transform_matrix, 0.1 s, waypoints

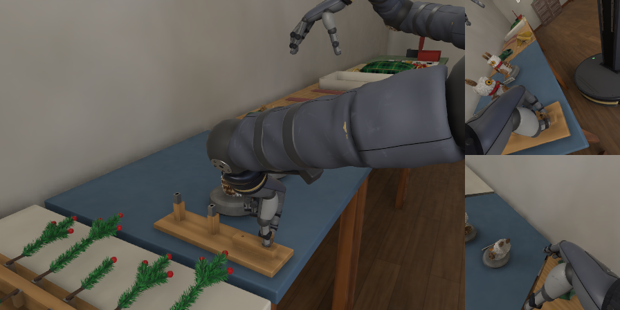R 479 -172 320, 0 0 -100, 100 0 0, 96, tips 15 -12 123, 21 106 124, 4 106 125, -13 107 122, -28 104 102. L 427 324 52, 0 0 -100, 1 100 0, 1, tips 15 -36 125, 16 -59 126, 6 -44 69, -9 -40 61, -21 -39 55. Base. Camera 245 855 410, 40 -85 -35, -91 -42 -1
right matrix: 0.000 1.000 0.000 0.479 1.000 0.000 0.000 -0.172 0.000 0.000 -1.000 0.320; gripper: 0.096; thumb: 0.015 -0.012 0.123; index: 0.021 0.106 0.124; middle: 0.004 0.106 0.125; ring: -0.013 0.107 0.122; little: -0.028 0.104 0.102
left matrix: -1.000 0.013 0.000 0.427 0.013 1.000 0.000 0.324 0.000 0.000 -1.000 0.052; gripper: 0.001; thumb: 0.015 -0.036 0.125; index: 0.016 -0.059 0.126; middle: 0.006 -0.044 0.069; ring: -0.009 -0.040 0.061; little: -0.021 -0.039 0.055
base: 0.000 0.000 0.000

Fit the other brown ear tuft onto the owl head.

left matrix: -1.000 0.013 -0.001 0.427 0.013 1.000 0.000 0.324 0.001 0.000 -1.000 0.052; gripper: 0.000; thumb: 0.016 -0.044 0.123; index: 0.017 -0.051 0.123; middle: 0.006 -0.044 0.068; ring: -0.009 -0.040 0.060; little: -0.021 -0.039 0.054
